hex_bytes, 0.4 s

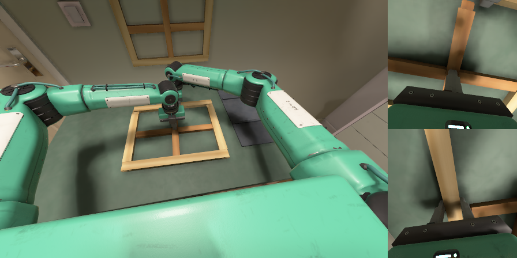R -89 526 581, 0 100 1, 14 1 -99, 38. L -97 512 403, 0 100 0, 99 0 16, 0. Base. Head -9 53. Camera 1342, 0 80 61, 100 0 0

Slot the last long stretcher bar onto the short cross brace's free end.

80487F800800800800C01800800800800800800FFB800800800800800
